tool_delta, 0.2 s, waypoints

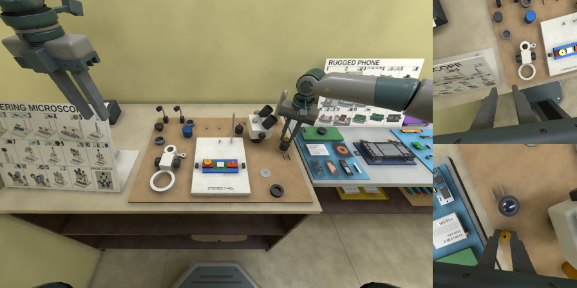R 304 529 508, 0 100 0, -87 0 50, 23. L -296 259 333, 0 100 0, 99 0 -11, 32. Base. Head 0 48. Camera 559, 0 74 67, 100 0 0

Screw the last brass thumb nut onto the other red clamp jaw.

R500499492500500499491 L500500500 B500500500 E499500
